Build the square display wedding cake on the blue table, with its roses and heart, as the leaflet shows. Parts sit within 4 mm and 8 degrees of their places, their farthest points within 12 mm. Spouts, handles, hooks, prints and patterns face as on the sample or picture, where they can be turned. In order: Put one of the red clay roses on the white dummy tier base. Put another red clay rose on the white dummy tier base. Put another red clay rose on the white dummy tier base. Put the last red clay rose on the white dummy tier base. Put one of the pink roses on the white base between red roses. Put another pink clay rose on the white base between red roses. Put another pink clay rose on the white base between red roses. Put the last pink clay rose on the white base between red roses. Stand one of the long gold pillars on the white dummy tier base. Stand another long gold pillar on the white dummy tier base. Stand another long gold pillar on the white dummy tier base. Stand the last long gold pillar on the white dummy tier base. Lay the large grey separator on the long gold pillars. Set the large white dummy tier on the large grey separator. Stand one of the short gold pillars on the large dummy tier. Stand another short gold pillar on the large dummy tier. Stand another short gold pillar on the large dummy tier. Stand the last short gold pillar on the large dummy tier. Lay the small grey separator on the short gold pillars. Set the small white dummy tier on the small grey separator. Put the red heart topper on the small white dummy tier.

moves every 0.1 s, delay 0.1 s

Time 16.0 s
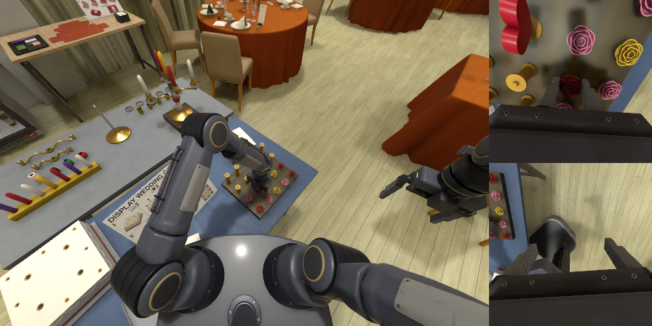C556 R606615293500600500584500445110e569536227 L515701347500600500582500443034e474579327 E499556

L475464505500499500500
L464459507500497500500
L455458508500493500500
L448458509500488500500
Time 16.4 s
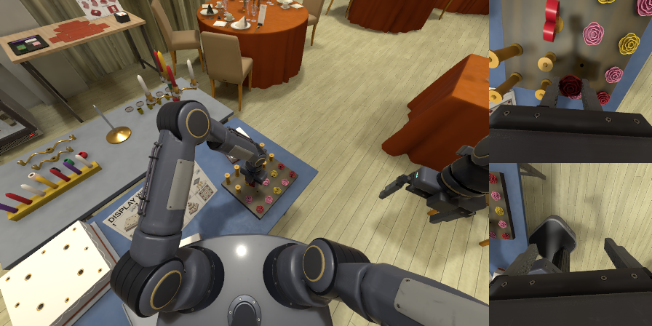C556 R606615293500600500584500445110e569536227 L506687349500600500583500444034e463568324 E499556

L444460508500485500500
L444462505500484500500
L443462504500483500500
L443462502500483500500
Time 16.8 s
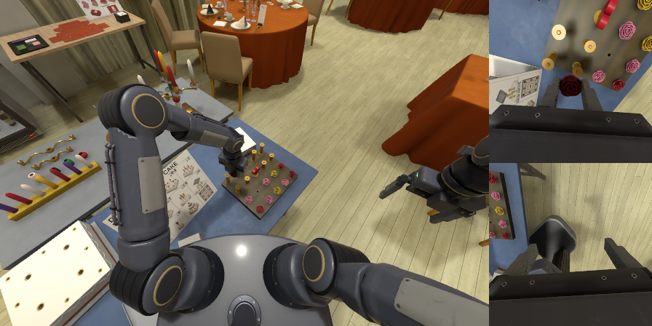C556 R606615293500600500584500445110e569536227 L484671352501600501592500461034e445555315 E499556

L444463500499483501500
L443463498499482501500
L443463495500481500500
L444464493500481500500
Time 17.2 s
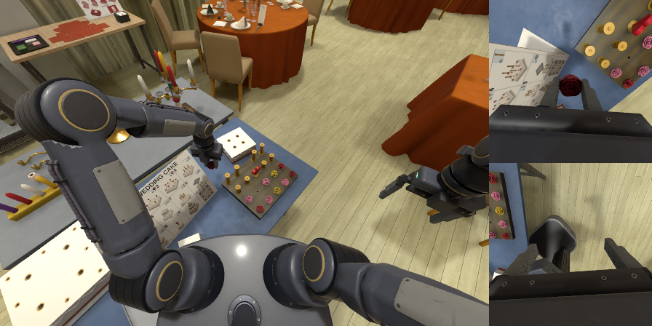C556 R606615293500600500584500445110e569536227 L461655353500600500599500486034e430545302 E499556

L443466490500481500500
L441471487500480501500
L440479482500478501500
L439487478499477500500
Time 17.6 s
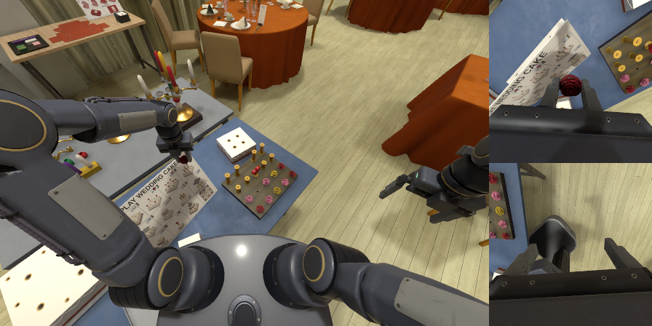C556 R606615293500600500584500445110e570536227 L437641349500600501599500514034e421539286 E499556

L437492473499476500500
L440496470500476500500
L442498465500476501500
L444499461500476501500
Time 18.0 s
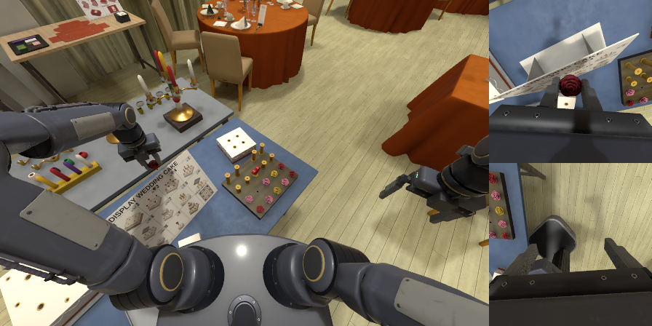C556 R606615293500600500584500445110e570536227 L412637339500600500589500546034e417536273 E499556

L446499457500476500500
L449498454500476500500
L454498452500477500500
L456498449499478501500
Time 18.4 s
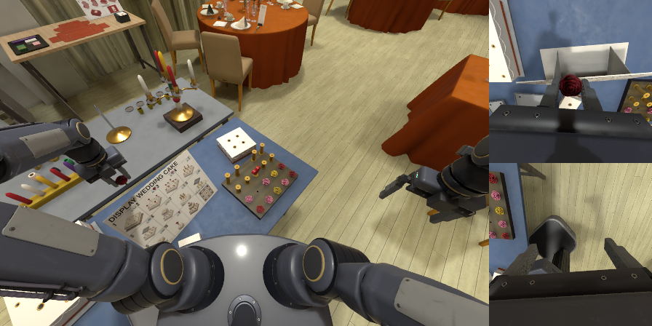C556 R606615293500600500584500445110e570536227 L390637322500600501568499573034e416534263 E499556

L459499446499478501500
L462499444500479500500
L464498443500479500500
L466498442500480500500
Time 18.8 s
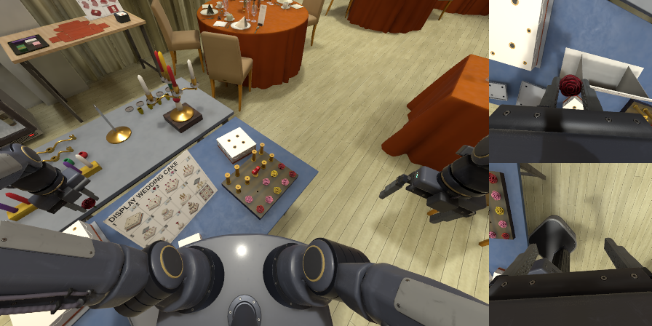C556 R606615293500600500584500445110e570536227 L373637300500600500542500591034e418533255 E499556

L470498441499480501500
L472499439499481501500
L476499446500485500500
L481499454500491500500
